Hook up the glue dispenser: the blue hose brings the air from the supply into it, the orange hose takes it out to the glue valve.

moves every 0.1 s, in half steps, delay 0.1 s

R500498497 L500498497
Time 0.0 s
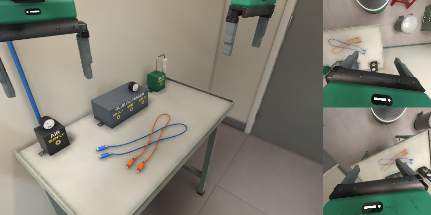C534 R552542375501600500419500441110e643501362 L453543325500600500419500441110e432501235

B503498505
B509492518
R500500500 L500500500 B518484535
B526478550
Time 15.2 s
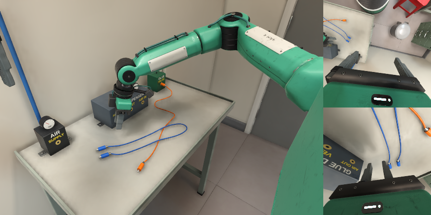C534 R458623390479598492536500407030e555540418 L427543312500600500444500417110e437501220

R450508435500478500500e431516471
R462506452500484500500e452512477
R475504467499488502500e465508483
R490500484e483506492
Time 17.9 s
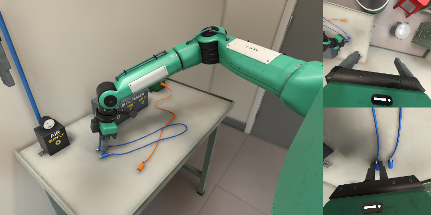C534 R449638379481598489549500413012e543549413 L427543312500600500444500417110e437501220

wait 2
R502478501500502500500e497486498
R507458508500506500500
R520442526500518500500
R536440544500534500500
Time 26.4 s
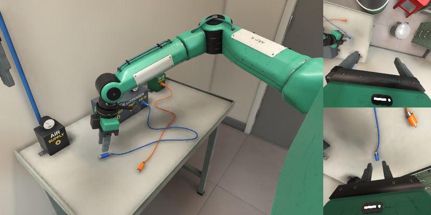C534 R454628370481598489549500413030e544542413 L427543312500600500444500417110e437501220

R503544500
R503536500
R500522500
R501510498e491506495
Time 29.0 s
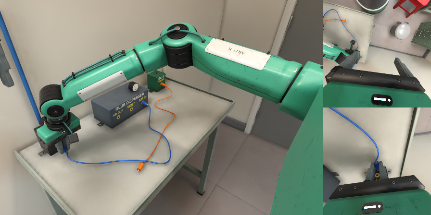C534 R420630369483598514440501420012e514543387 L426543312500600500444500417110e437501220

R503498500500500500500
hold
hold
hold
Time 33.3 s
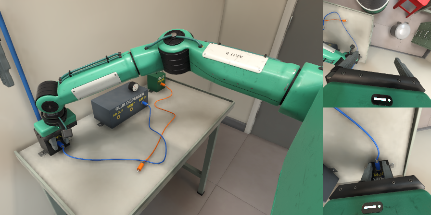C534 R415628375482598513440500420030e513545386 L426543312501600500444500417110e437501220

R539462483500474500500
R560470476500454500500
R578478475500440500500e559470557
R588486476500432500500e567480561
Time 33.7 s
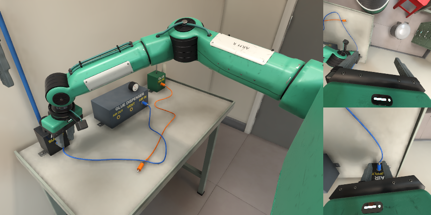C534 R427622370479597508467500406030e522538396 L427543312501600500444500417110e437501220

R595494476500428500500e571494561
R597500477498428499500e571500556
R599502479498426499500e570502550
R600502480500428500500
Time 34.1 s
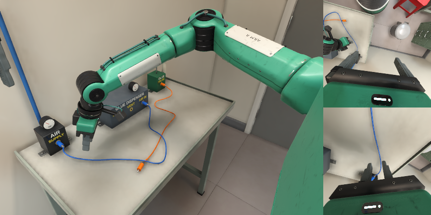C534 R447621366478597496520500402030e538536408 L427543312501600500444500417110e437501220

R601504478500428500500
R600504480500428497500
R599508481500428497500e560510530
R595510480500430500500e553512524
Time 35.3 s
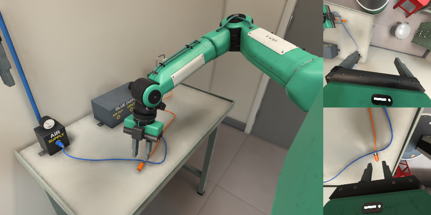C534 R486625359492597479593500463030e563541421 L427543312500600500444500417110e437501220

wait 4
R500498497
hold
hold
hold
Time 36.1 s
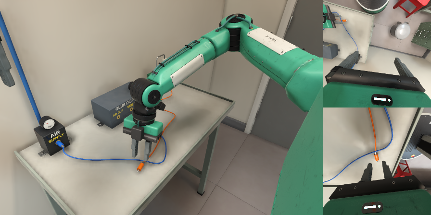C534 R486625358492597479593500462030e563541421 L427543312500600500444500417110e437501220

R500516500500498500500
R500534500500496500500
R501544498
R501542498500498500500
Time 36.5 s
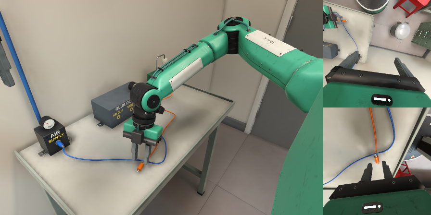C534 R486632358492597479593500464030e561544421 L427543312500600500444500417110e437501220

R501534498e487514497
R501524498
hold
R503502500
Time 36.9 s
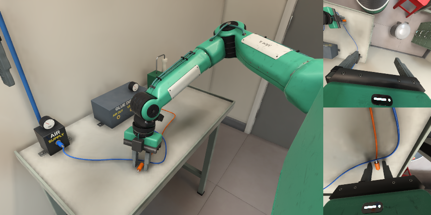C534 R486637358492597478594499465030e560547420 L427543312500600500444500417110e437501220

R502500501500500500470
hold
hold
hold
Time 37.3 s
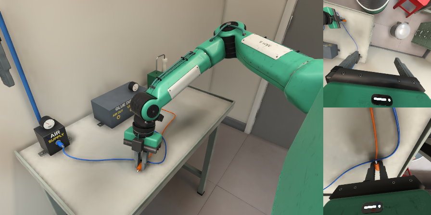C534 R486637359492597478594500465012e560547421 L427543312500600500444500417110e437501220

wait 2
R501480498500504500500
R499462504500510500500
R492454519500526500500
R485458534500546500500
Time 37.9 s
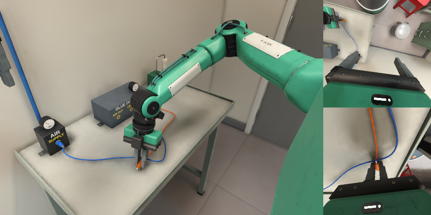C534 R485632360491597479591499459012e562544421 L427543312500600500444500417110e437501220

R479464549499562502500e525478504
R477470558499568502500e519480502
R476478565500572500500e516486502
R477488568502572501500e513490503
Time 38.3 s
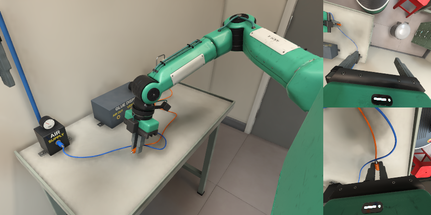C534 R480625371482597485563499422012e568539422 L427543312500600500444500417110e437501220

R477496571502572501500e504500501
R477498571502572501500e500498500
R475502570500572503500e494496498
R475504567500570503500
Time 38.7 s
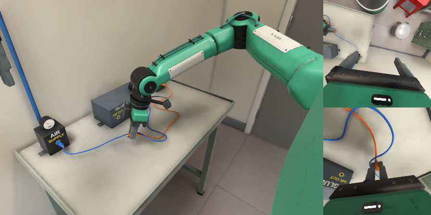C534 R475625387477597497513500401012e569539422 L427543312500600500444500417110e437501220

R475508567500570500500
R475512564500570500500
R478514554502562501500e466504491
R481512544502550501500
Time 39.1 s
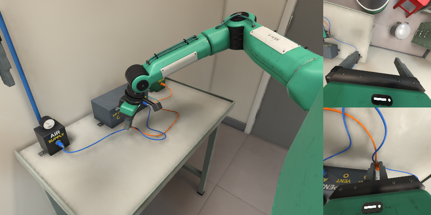C534 R469628401478597509462500408012e564540421 L427543312500600500444500417110e437501220

R485508532502536501500
R494506521502524501500
R498502509502514501500
hold
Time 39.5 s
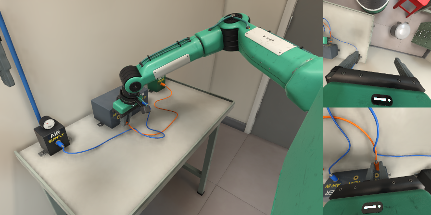C534 R466630408480597515440501420012e561540420 L427543312500600500444500417110e437501220

hold
R501498498
hold
R500498500
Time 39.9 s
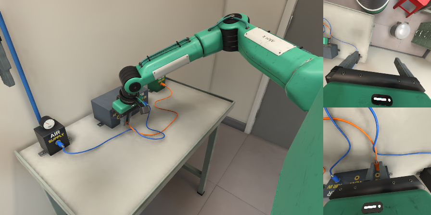C534 R466630408480597516439501421012e561541420 L427543312500600500444500417110e437501220

R498496506
R497496513
R494496513497500500500
R493496512
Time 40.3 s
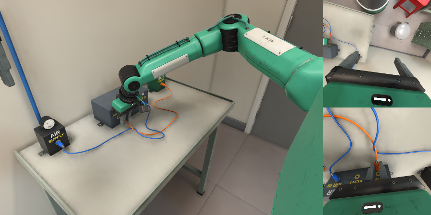C534 R465630410481597515439500420012e561541420 L427543312500600500444500417110e437501220

R493496509
R491498508
R488498508
R487498510
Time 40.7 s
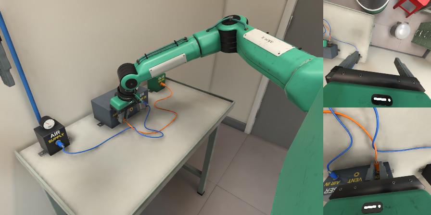C534 R462630412481597514439500420012e559542420 L427543312500600500444500417110e437501220

R484498513
R479498517503500502500
R475498519e476500491
R473498522
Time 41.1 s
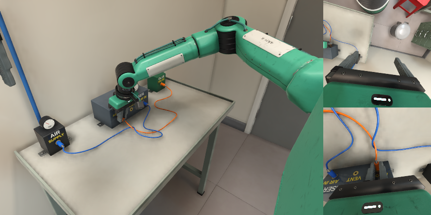C534 R461629413483598514439500420012e557542419 L428542311500600500444500417110e437501221

R475500521
hold
hold
hold
R490498510
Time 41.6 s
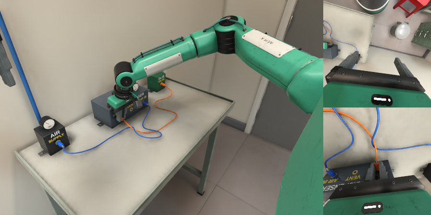C534 R461629413483598513439500420012e556542418 L427542311500600500444500417110e437501221

R498500503
R501498498
R504498495
R504498495
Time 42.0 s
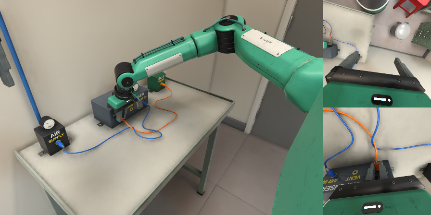C534 R461630413481597514439500420012e558542419 L426543312501600500444500417110e437501221

hold
hold
hold
hold
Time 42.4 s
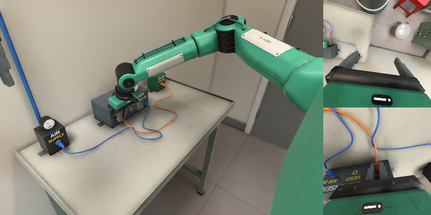C534 R461630413480597515439500420012e558542419 L427543312500600500444500417110e437501220

R502498497500500500518
R500498500
hold
R501496498
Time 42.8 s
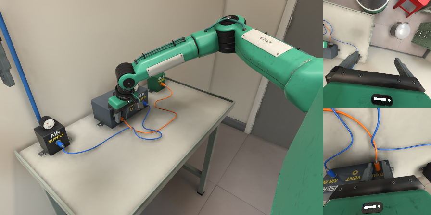C534 R461629413480597515439500421030e558542419 L427543312500600500444500417110e437501220

R505480494
R510458490
R526440480e523468503
R538432471e530462504
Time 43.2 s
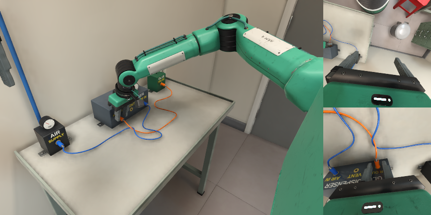C534 R462624412480597515439500420030e562537420 L427543312500600500444500417110e437501220

R542432467e533464503
R542440467
R534456473
R522468482
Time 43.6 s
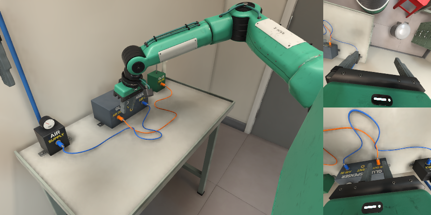C534 R471610406480597515439500420030e570531421 L427543312500600500444500417110e437501220

R512482489
hold
hold
hold
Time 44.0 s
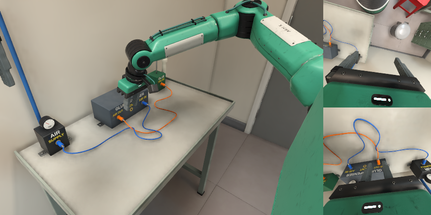C534 R473607404480597515439500421030e571530421 L427543312500600500444500417110e437501220

hold
hold
hold
hold
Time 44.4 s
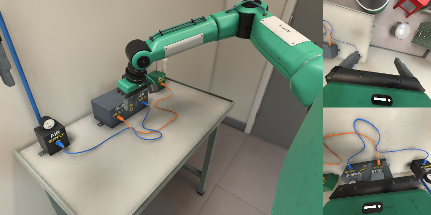C534 R473607404480597515439500421030e571530421 L427543312500600500444500417110e437501220

hold
hold
hold
hold
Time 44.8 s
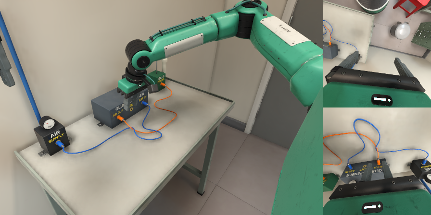C534 R473607404480597515439500421030e571530421 L427543312500600500444500417110e437501220

done
